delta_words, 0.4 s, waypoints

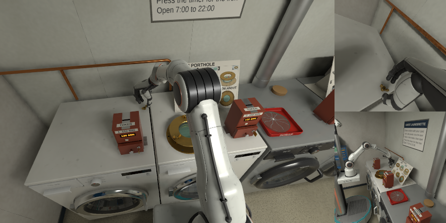R -144 676 733, 0 100 -1, -77 1 64, 45, tips 21 33 177, 33 100 178, 9 100 178, -14 57 94, -31 55 84. Base. Head -6 46. Camera 1587, 0 72 70, 100 0 0

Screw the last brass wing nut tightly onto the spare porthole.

R left 3 down 33 away 5 cw 3 close 15t500507500i500490500m499491500r500500500l500500500 B500500500
